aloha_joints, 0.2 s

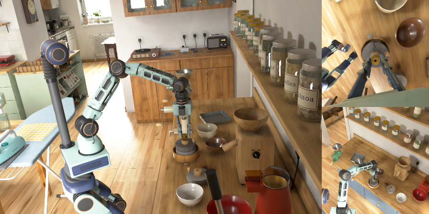R joints -4 36 -52 86 29 72 -105, 488 -267 137, 0 0 -100, 80 -60 0, 29. Torso joints 323. Base. Camera -243 -1620 929, 38 85 -38, 89 -44 -10
[-0.074, 0.637, -0.907, 1.496, 0.509, 1.261, -1.826, 0.21, 0.323, 0.000, 0.000, 0.000]

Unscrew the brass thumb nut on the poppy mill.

[-0.006, 0.604, -0.799, 1.482, 0.444, 1.250, -2.268, 0.00, 0.323, 0.000, 0.000, 0.000]
